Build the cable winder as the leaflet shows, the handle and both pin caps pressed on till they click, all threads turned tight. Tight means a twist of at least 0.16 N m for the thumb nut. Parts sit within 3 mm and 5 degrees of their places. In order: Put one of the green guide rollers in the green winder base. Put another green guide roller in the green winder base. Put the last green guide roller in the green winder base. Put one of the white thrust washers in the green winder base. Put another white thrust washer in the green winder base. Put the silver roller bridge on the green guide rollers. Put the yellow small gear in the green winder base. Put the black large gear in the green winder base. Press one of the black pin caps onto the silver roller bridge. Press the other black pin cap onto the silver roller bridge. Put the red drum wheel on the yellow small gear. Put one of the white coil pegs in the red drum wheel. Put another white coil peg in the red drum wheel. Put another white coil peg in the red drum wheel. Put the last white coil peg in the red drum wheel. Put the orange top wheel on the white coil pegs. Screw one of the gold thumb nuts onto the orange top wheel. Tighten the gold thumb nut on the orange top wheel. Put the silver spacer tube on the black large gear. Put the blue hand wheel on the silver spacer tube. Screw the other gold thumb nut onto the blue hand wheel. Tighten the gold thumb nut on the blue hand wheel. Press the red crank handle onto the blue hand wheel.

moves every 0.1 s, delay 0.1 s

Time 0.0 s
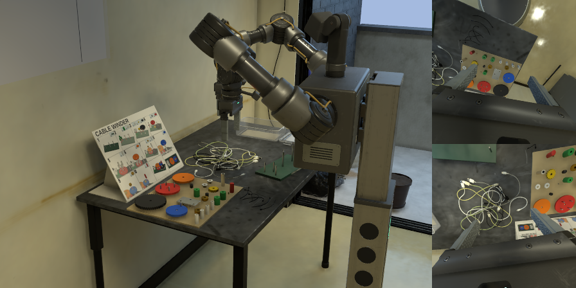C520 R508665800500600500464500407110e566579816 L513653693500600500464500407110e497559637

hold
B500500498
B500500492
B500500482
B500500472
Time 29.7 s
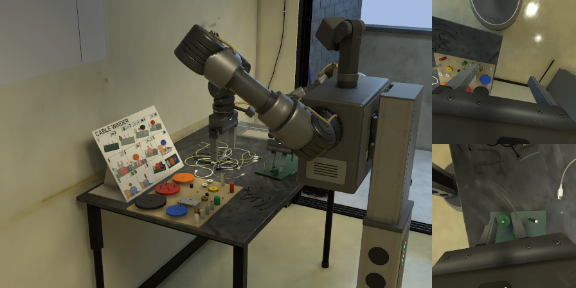C520 R563723777481590461411500545030e627624803 L506653647500600500454500411110e490561591

R500491500
R496482496500501500500
R489474488500503500500
R478474477500504500506
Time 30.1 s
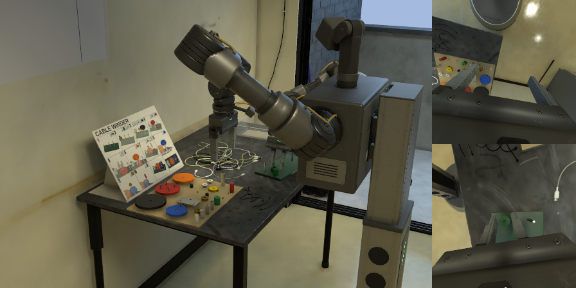C520 R562719776480590462411500546030e628623803 L506653647500600500454500411110e490561591

R467480466500505499500
R460487459500506499500
R457490456500507500500e455496499
R458491456500508500500
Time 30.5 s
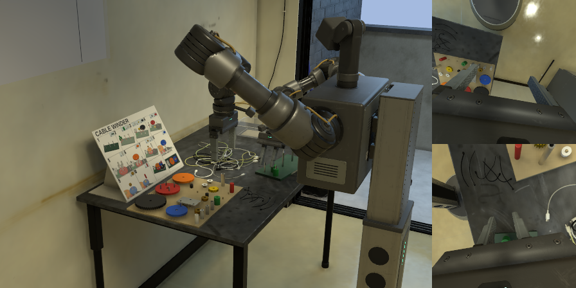C520 R547711761478590464415501553036e616621803 L506653647500600500454500411110e490561591

R458491456500507500500
R458494456500507500500
R457495456500508500500
R457497456500508500500e444500483
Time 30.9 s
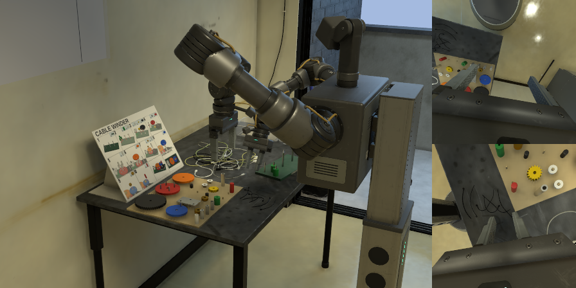C520 R533709746475591466420501560036e601620801 L507653647500600500454500411110e490561591

R457499456500508501500
R458501456501507501500
R458501455500507500500
R459504457500507500500
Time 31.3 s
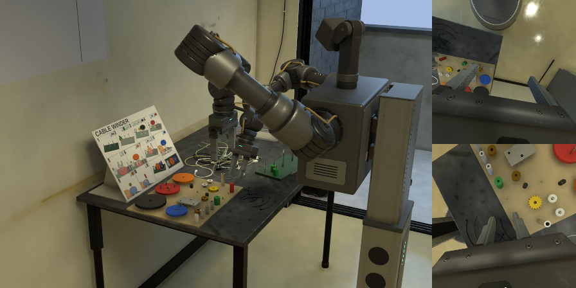C520 R517709729472591469427500568036e579621792 L506653647500600500454500411110e491562590

R460508458500507500500
R467514465500506501500e461511468
R477518476500505501500
R487518488
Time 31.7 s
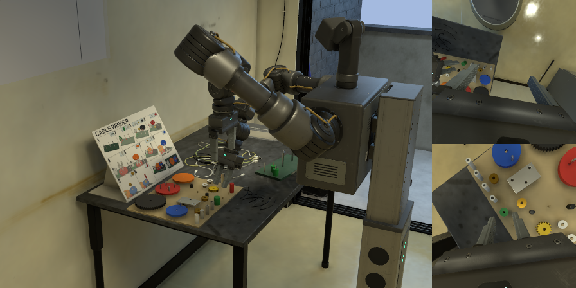C520 R502713713469591471433501574036e561625779 L506653647500600500454500411110e491561590

R496515496
R499509500
hold
hold
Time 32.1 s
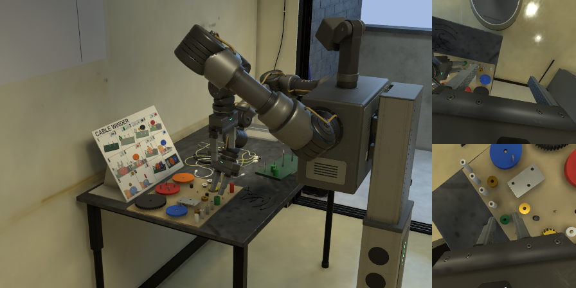C520 R500718711468591472435500576036e557629775 L506653647500600500454500411110e491561590

hold
hold
hold
R501506500
R501512499
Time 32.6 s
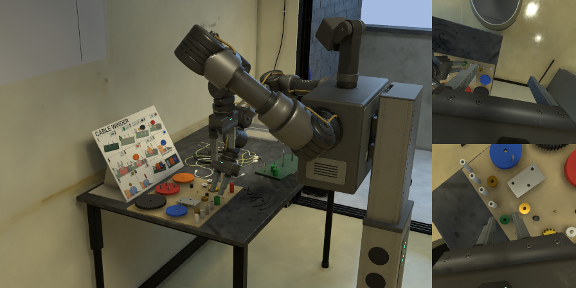C520 R500718711468591472435500576036e557629775 L506653647500600500454500411110e491561590

R501517499
R500516500
R500512500
hold
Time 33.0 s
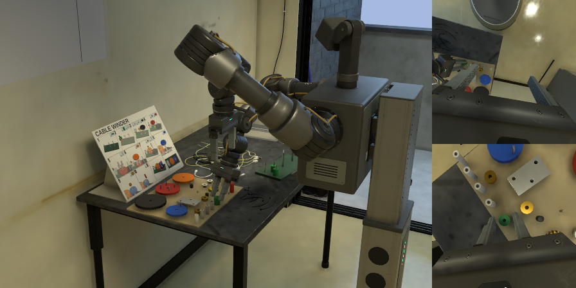C520 R500724711468591472434500576036e557633775 L506653647500600500454500411110e491561590

R500502500
R500500500
R500500500500500500464
hold
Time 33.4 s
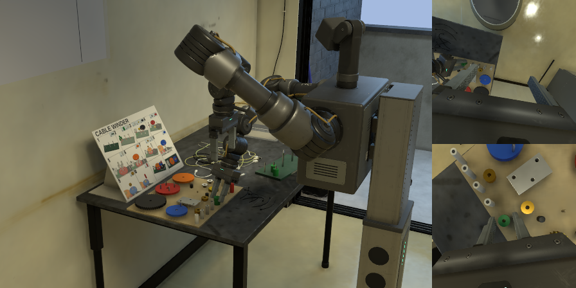C520 R500725711468591472434500576036e557635774 L506653647500600500454500411110e491561590

hold
hold
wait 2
R500497500
R500491500
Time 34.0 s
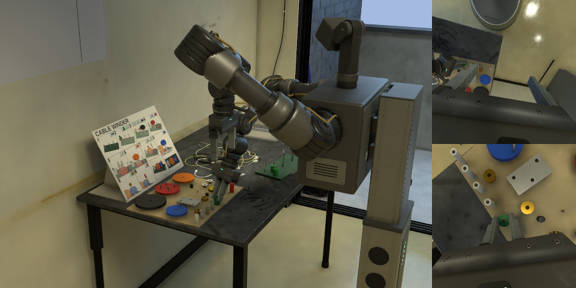C520 R500725711468591472434500576021e557634774 L506653647500600500454500411110e491561590

R503482504
R509475512
R517473524
R526478536
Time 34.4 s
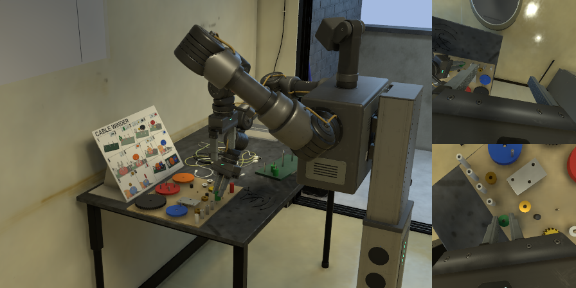C520 R502717714468590472435500576021e561628779 L506654647500600500454500411110e491561590

R531481545
R533483548e547482532
R534485548
R534487548
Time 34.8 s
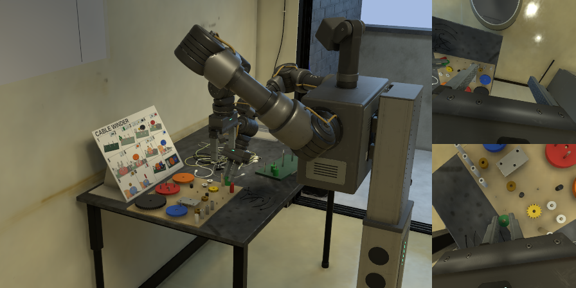C520 R512711729468590472435500576021e574624789 L506653647500600500454500411110e490561590

R534489548
R534491549
R535494550
R535496550e554494513
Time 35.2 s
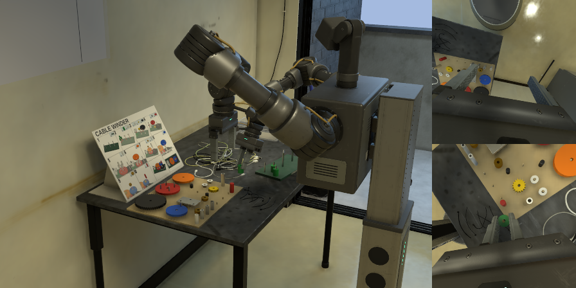C520 R525706748468590472434500576021e595620799 L506654647500600500454500411110e490561590

R535498550e552495509
R534501549e547497505
R534503550
R533503548
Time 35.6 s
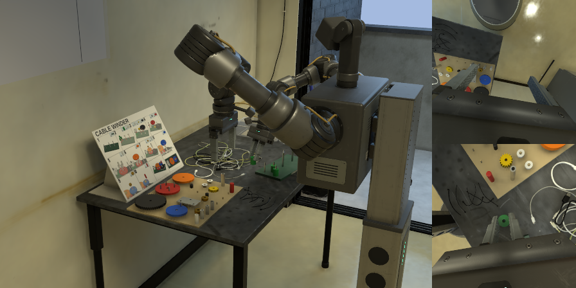C520 R540705770468590472434500575021e620618803 L506654647500600500454500411110e490561590

R529506542
R522509532
R513511519
R506510509
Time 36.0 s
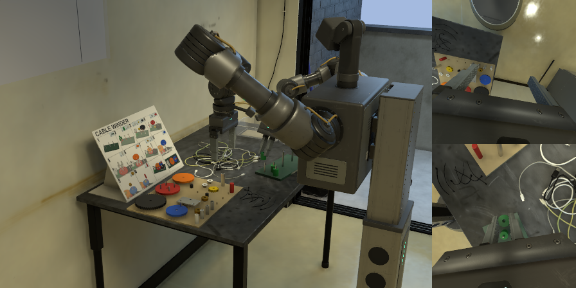C520 R550708785468590472434500576021e630620803 L507653647500600500454500411110e490561590

R501508502
hold
hold
hold
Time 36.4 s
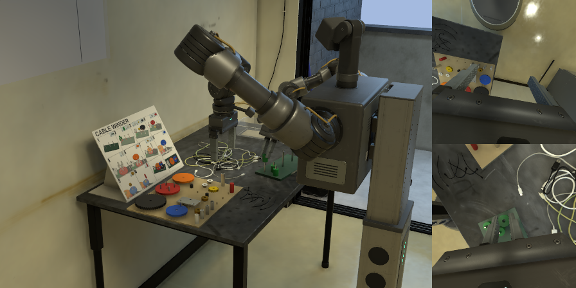C520 R551711786468591472434500576021e630621803 L506653647500600500454500411110e490561590

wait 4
R500499499
hold
hold
hold
R500502500
R500505500
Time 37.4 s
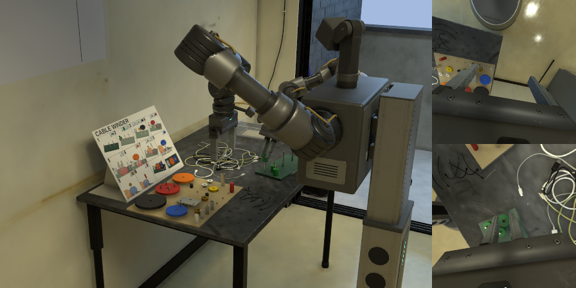C520 R551711786468591472434500576021e630621803 L506653647500600500454500411110e490561590

R500507499
R500510499
R500517500
R500525500
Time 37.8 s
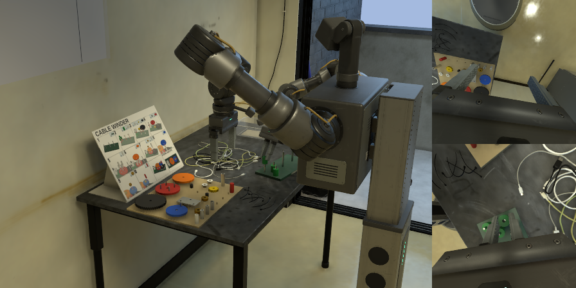C520 R551715786468591472434500576021e628622803 L506653647500600500454500411110e490561590

R500526500
R500522499
R500513499
hold
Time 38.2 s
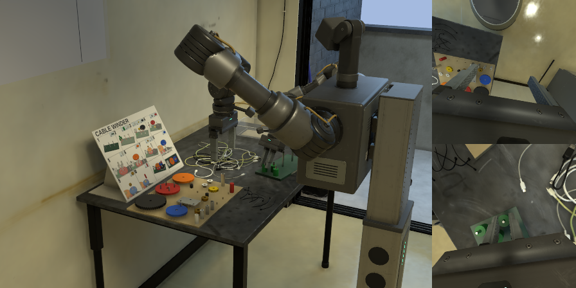C520 R551723786468591472434501576021e626625803 L506653647500600500454500411110e490561590

hold
hold
hold
R500501500500500500510
R500501500500500500509
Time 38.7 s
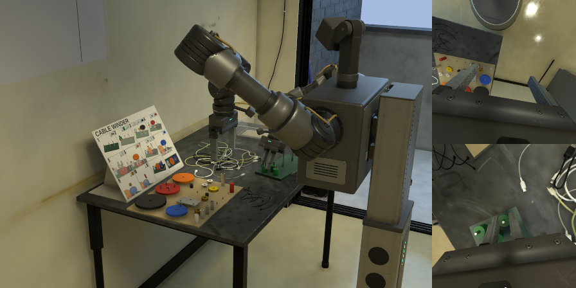C520 R551723786468590472434500576025e626626803 L506653647500600500454500411110e490561590

hold
hold
R500496500
R501490499e503492500
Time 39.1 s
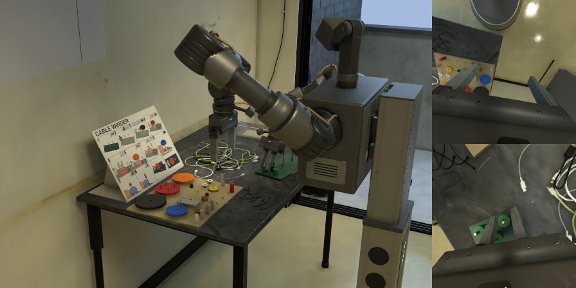C520 R551724786468591472434500576030e626626803 L506653647500600500454500411110e490561590

R497480498
R491469496
R478470491500500500506
R462480483
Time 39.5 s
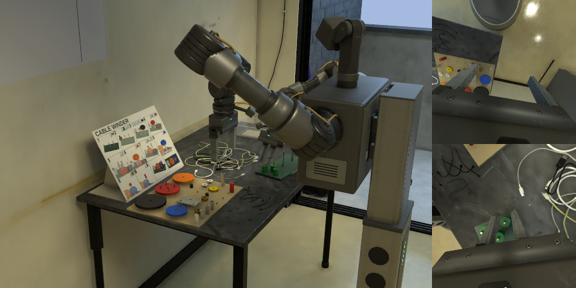C520 R548714784468590472435500576033e625621804 L507653647500600500454500411110e490561591

R449492478
R443499476
R443502475
R444503475e441502489
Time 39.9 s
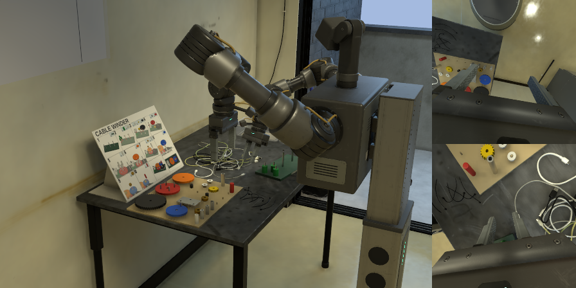C520 R530712777468591472434500576036e611621803 L506654647500600500454500411110e490561591

R444503475
R445503476
R446506477
R447509477500501500500
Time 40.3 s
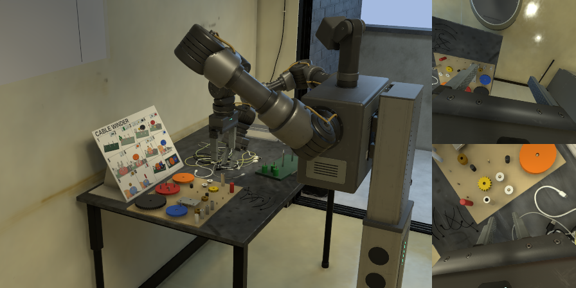C520 R508713767468591472434501575036e588623797 L506653647500600500454500411110e490561591

R455514481
R470518487
R484518493
R494514498501500501500
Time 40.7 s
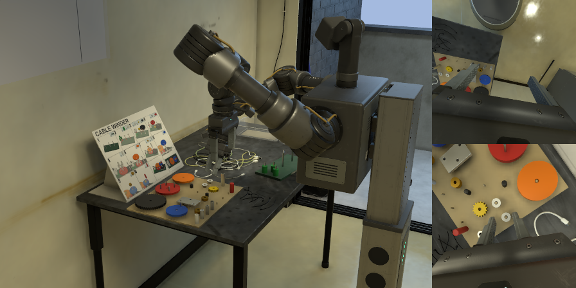C520 R492720759468591472435501576036e570629786 L506654647500600500454500411110e490561591

R499509500
hold
hold
hold
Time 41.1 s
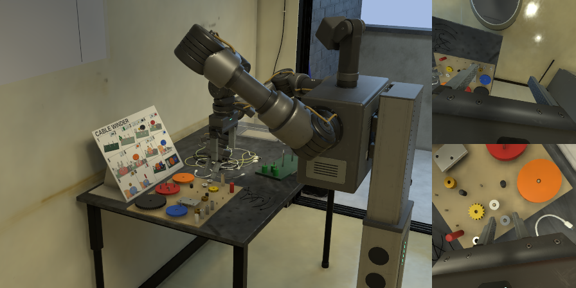C520 R492722759468591472435500576036e570630786 L506653647500600500454500411110e490561591

hold
hold
R500504500
R501507500
R501510499
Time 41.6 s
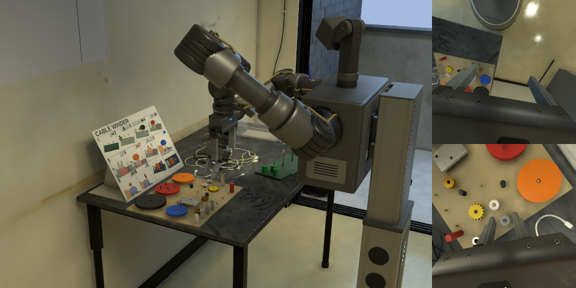C520 R492723759468591473435500576036e570630786 L506653647500600500454500411110e490561591

R500509500
R500507500
R500504500
hold
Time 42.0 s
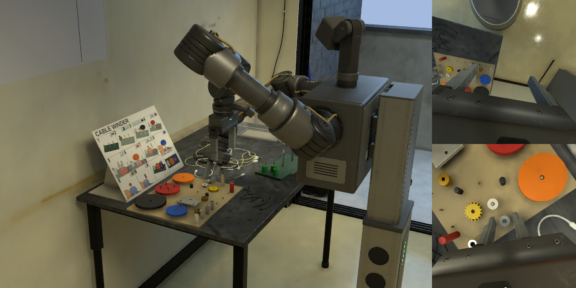C520 R492726759468591472435500576036e569633785 L506653647500600500454500411110e490561591

hold
R500500500499500500464
hold
hold
hold
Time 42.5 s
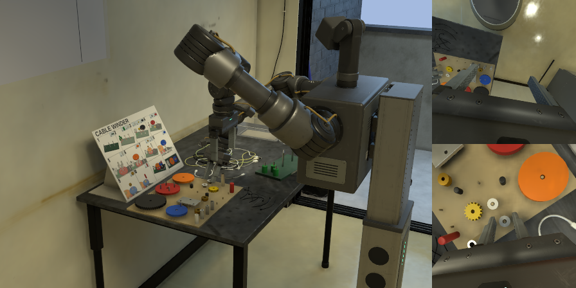C520 R492727759468590472435501576022e569633785 L506653647500600500454500411110e490561591

hold
hold
R500499500
R500493500
R501487500
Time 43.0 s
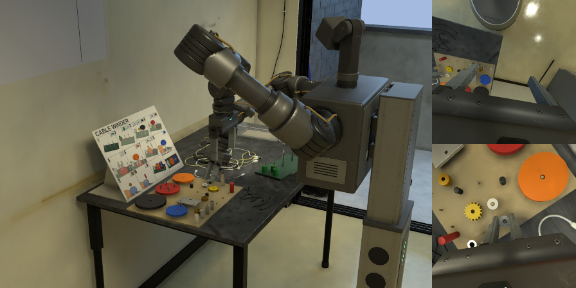C520 R492726759468590472435501576021e569633785 L506653647500600500454500411110e490561591

R504481502500503500500
R511478506500507500500
R525478514500512500500
R539481521500516500500
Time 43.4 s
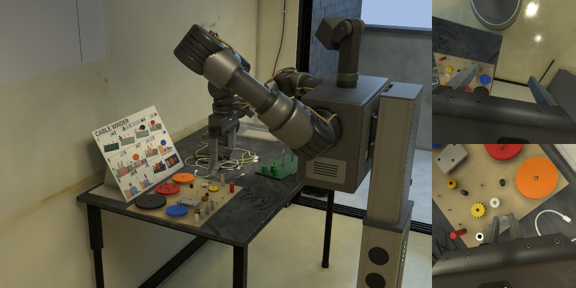C520 R496718762465590475441500581021e576628790 L506654647500600500454500411110e490561591

R548484526500518500500
R549486526500519500500e552490522
R548487526500519499500e551490518
R548488525500520499500e552489515
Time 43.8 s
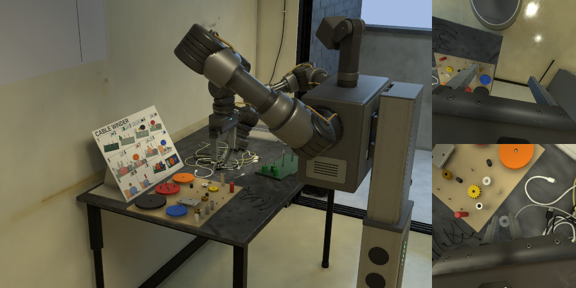C520 R515712772460590485464500593021e596624799 L507653647500600500454500411110e490561591

R549489526500520499500
R548488526500520500500
R548489526499520500500
R548490526500521500500
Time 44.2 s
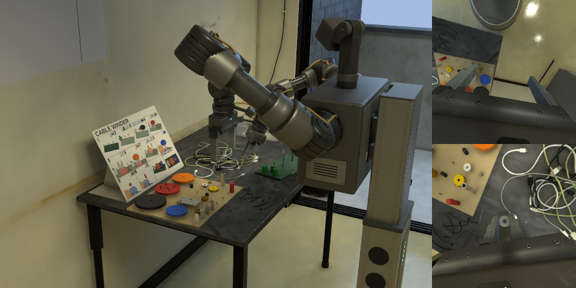C520 R531708781458590494487500599021e612622803 L506653647500600500454500411110e491561590

R548491526500521500500
R549492525500520499500
R549492525500520499500
R548492526500520500500
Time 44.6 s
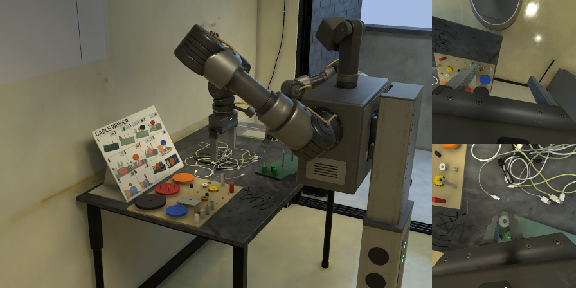C520 R550705791458591506515501599021e633621803 L506653647500600500454500411110e490561590

R548493526500519500500
R546495524500517500500
R536500518500514499500
R522505511500510499500
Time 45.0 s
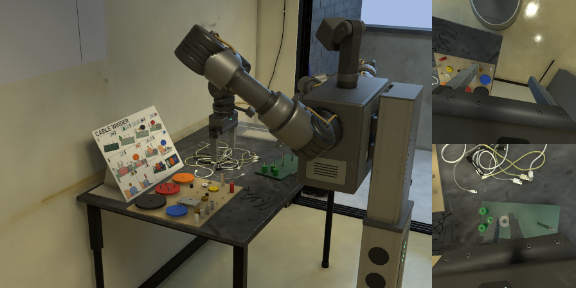C520 R569702802461590517540501591021e655622798 L507653647500600500454500411110e490561590

R509508505500506500500
R502508502
R500506500
hold
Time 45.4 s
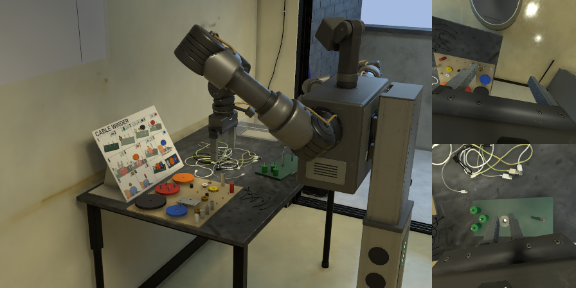C520 R572705804462590519545501589021e657622798 L506654647500600500454500411110e491561590

hold
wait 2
R500502501
R501504501
R501507501
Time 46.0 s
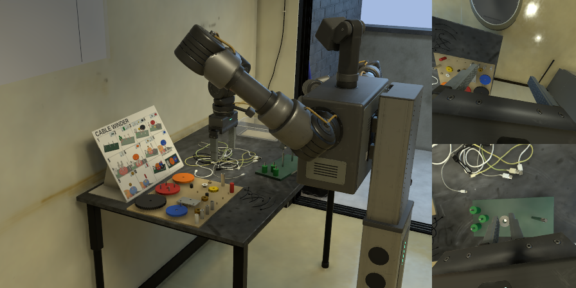C520 R572705803462590519545501589021e656623798 L506653647500600500454500411110e491561590

R500508500
R500513500
R500520500
R500525500
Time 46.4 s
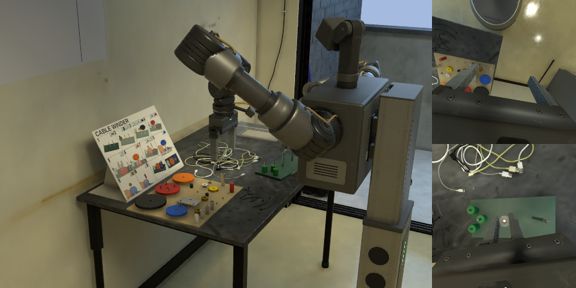C520 R572710804461590519545501589021e655624798 L506653647500600500454500411110e491561590

R500528500
R500529500
R501528500e488504504
R500524499
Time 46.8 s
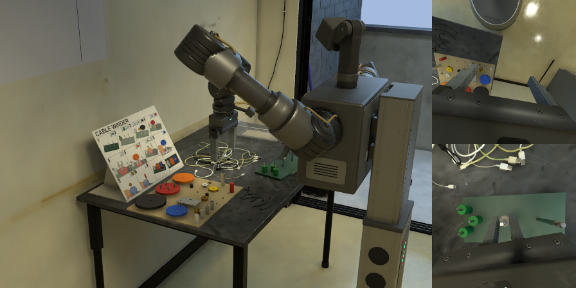C520 R572719804462591519545501589021e652625799 L506653647500600500454500411110e491561590

R500518500
R501511499
hold
hold
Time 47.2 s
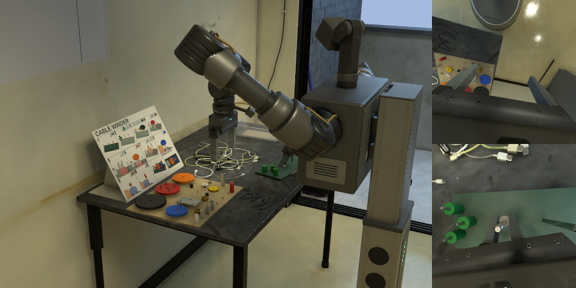C520 R572727804462590519545501589021e649627800 L506653647500600500454500411110e490561591

hold
R500501500500500499510
R500501500500500499509 L500500500
hold
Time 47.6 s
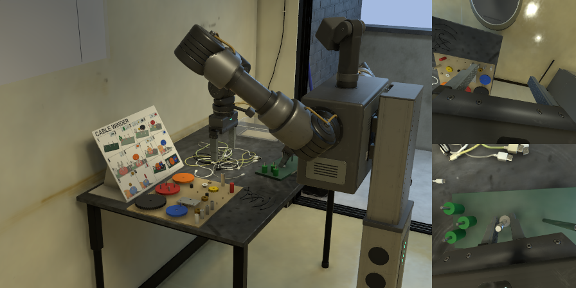C520 R572727803462590519545500589031e649627800 L506653647500600500454500411110e490561591

hold
R501500501
R500495501
R500486500
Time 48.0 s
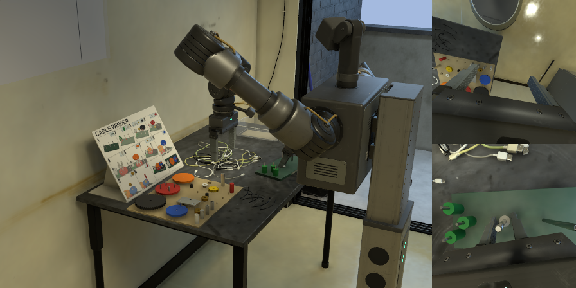C520 R572727804462591519545500589030e649627800 L506654647500600500454500411110e490561590

R499470499
R500457499
R495447497500499500500
R489448493500498500506
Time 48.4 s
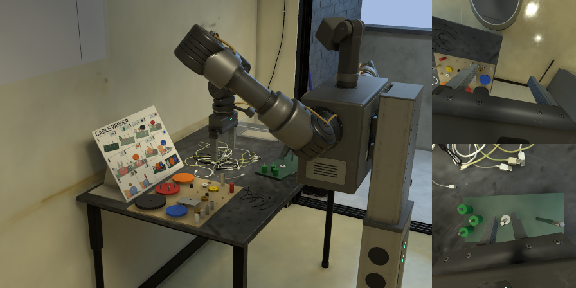C520 R572712803462590519545500589030e654623799 L507653647500600500454500411110e490561590

R473464484500496500500
R457483475500495500500
R447498469500494499500e436494515
R445503468500493499500e432494511
